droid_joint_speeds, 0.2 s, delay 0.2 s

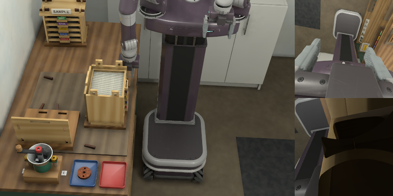R joints 30 9 89 86 -53 6 24, 190 -285 88, -16 0 -99, -1 -100 1, 20. L joints -25 -19 27 122 0 50 25, 272 87 413, 0 0 -100, 0 -100 0, 94. Torso joints 907. Base. Camera 1657 -195 1457, -69 0 -72, -3 100 3

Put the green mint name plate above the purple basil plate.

[0.15, 0.14, -0.17, 0.00, -0.01, 0.02, -0.14, 0.78, 0.00, 0.01, 0.00, -0.01, 0.00, 0.00, 0.00, 0.00, 0.000, 0.000, 0.000, 0.00]
